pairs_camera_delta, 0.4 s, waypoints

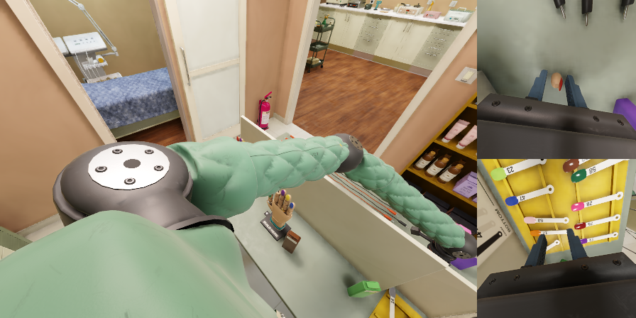R 541 525 491, 1 69 72, -82 42 -39, 38. L 708 415 759, 1 69 72, 97 -19 18, 35. Base. Head 53 46. Camera 1676, -1 -69 -72

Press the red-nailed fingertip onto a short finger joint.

R: position x=+0 y=+0 z=+0 rotation rx=+0.1 ry=+0.0 rz=+0.0 | L: position x=+0 y=-1 z=-1 rotation rx=+0.2 ry=+0.0 rz=+0.0 grip=-34 | base forward=+0 left=+0 turn_left=+0.0 | head pan=-0.1 tilt=-0.1
